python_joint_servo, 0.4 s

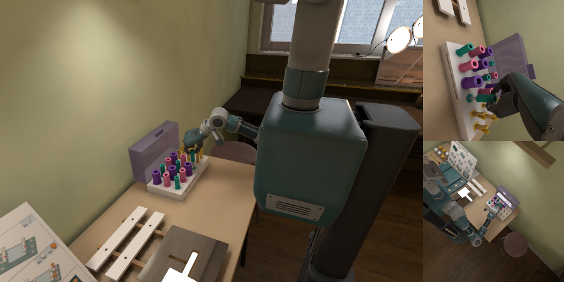R joints -9 42 13 124 41 -71 -28, 456 -330 135, 23 -33 -91, 83 56 0, 8, tips 15 31 124, 15 64 125, 7 44 66, -10 42 59, -21 40 54. Torso joints 756. Base. Camera 66 455 687, 31 -81 -49, -94 -35 -1
arm.servo_j([-0.159, 0.725, 0.218, 2.162, 0.713, -1.237, -0.484])
arm.gripper.move(0.008)
arm.move_thumb(0.015, 0.031, 0.124)
arm.move_index(0.015, 0.064, 0.125)
arm.move_middle(0.007, 0.044, 0.066)
arm.move_ring(-0.010, 0.042, 0.059)
arm.move_little(-0.021, 0.040, 0.054)
torso.move(0.756)
base.move(0.000, 0.000, 0.000)

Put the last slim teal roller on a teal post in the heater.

arm.servo_j([-0.194, 0.688, 0.187, 2.110, 0.670, -1.152, -0.518])
arm.gripper.move(0.007)
arm.move_middle(0.007, 0.045, 0.066)
